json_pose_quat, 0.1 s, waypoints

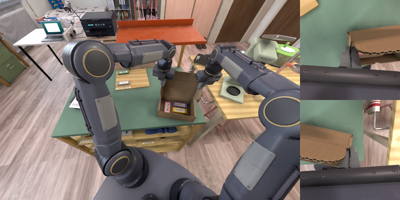R 575 -39 197, 13 7 -99, 53 -85 1, 2. L 507 171 197, 15 1 -99, 5 -100 -1, 2. Base. Camera 41 33 649, 56 27 -79, 43 -90 0
{"right": {"position": [0.575, -0.039, 0.197], "rotation": [0.017, -0.959, -0.275, -0.072], "gripper": 0.002}, "left": {"position": [0.507, 0.171, 0.197], "rotation": [0.004, -0.997, -0.024, -0.074], "gripper": 0.002}, "base": [0.000, 0.000, 0.000]}

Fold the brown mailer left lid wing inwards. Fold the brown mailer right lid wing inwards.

{"right": {"position": [0.568, -0.037, 0.196], "rotation": [0.015, -0.976, -0.199, -0.090], "gripper": 0.000}, "left": {"position": [0.504, 0.165, 0.196], "rotation": [0.013, -0.991, -0.102, -0.091], "gripper": 0.000}, "base": [0.000, 0.000, -0.001]}
